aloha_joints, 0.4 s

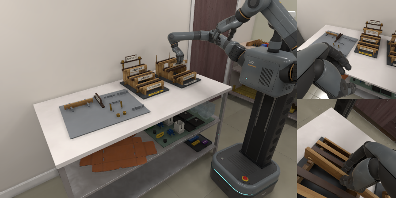R joints 103 121 -114 72 122 -108 -129, 242 -696 172, -5 -20 -98, -18 97 -19, 2, tips 16 38 123, 24 57 125, 6 56 124, -13 55 120. L joints 100 56 -37 92 119 -90 47, 466 -4 519, -40 -34 -85, -76 64 10, 29, tips 17 -24 123, 26 -70 125, 6 -70 124, -15 -70 121. Torso joints 575. Base. Camera 1231 711 728, -38 -79 -48, -90 44 -3
[1.747, 0.970, -0.645, 1.599, 2.084, -1.562, 0.822, 0.31, 0.017, -0.024, 0.123, 0.026, -0.070, 0.125, 0.006, -0.070, 0.124, -0.015, -0.070, 0.121, 1.795, 2.120, -1.986, 1.264, 2.126, -1.890, -2.260, 0.02, 0.016, 0.038, 0.123, 0.024, 0.057, 0.125, 0.006, 0.056, 0.124, -0.013, 0.055, 0.120, 0.575, 0.000, 0.000, 0.000]

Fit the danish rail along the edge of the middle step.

[1.747, 0.970, -0.645, 1.600, 2.084, -1.562, 0.822, 0.30, 0.017, -0.024, 0.123, 0.025, -0.069, 0.125, 0.006, -0.070, 0.124, -0.014, -0.071, 0.121, 1.764, 2.116, -2.033, 1.301, 2.127, -1.839, -2.362, 0.00, 0.018, 0.059, 0.114, 0.023, 0.039, 0.117, 0.006, 0.050, 0.120, -0.013, 0.051, 0.118, 0.575, 0.000, 0.000, 0.000]
